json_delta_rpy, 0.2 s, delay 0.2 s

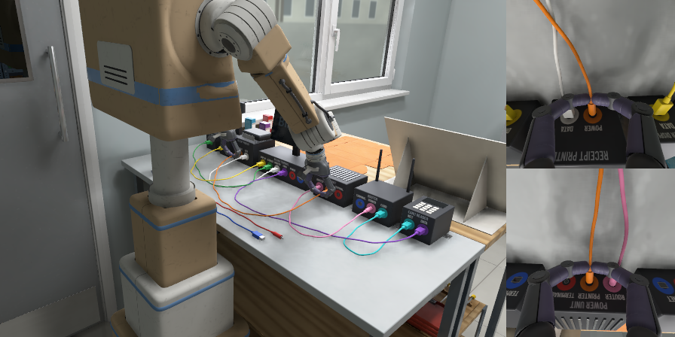R 470 -140 833, 28 0 -96, -1 100 0, 1, tips 0 -10 130, 0 8 131. L 469 333 833, 27 0 -96, 1 100 0, 1, tips 0 9 129, 0 -8 130. Base. Camera -468 -875 1373, 61 70 -36, 76 -65 2

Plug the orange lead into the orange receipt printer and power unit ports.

{"right": {"position": {"x": 2.0, "y": 0.0, "z": 0.5}, "grip": 0.00, "index": {"index_x": 0.0, "index_y": -1.8, "index_z": -0.9}}, "left": {"position": {"x": 2.4, "y": -0.2, "z": -0.2}, "grip": 0.00}}
